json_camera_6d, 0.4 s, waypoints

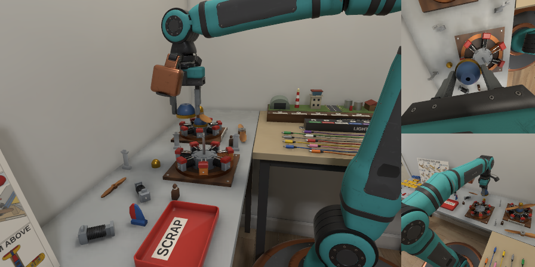R -43 -68 721, 3 95 32, 98 3 -20, 58. Camera 341, -3 -95 -32
{"arm": {"position": [-0.043, -0.068, 0.721], "rotation": [0.201, -0.320, 0.926, 0.979, 0.033, -0.201], "gripper": 0.058}}

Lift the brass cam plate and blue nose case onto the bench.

{"arm": {"position": [-0.133, 0.002, 0.804], "rotation": [0.253, -0.323, 0.912, 0.967, 0.054, -0.249], "gripper": 0.048}}
